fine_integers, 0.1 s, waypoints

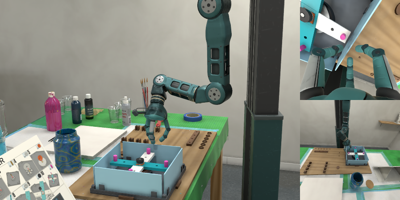R 322 -39 147, 5 3 -100, -26 -97 -4, 36, tips 0 -29 152, 22 12 152, -22 13 152. Base. Camera 232 1608 753, 6 -97 -25, -100 -6 -3
32186,-3931,14718,-30814,4056,-754,3629,0,-2879,15199,2163,1249,15184,-2213,1278,15175,0,0,0

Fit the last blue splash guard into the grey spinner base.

32169,-3917,19960,-30747,4155,-754,7748,0,-4831,15225,4161,2387,15244,-4125,2344,15220,21,0,0
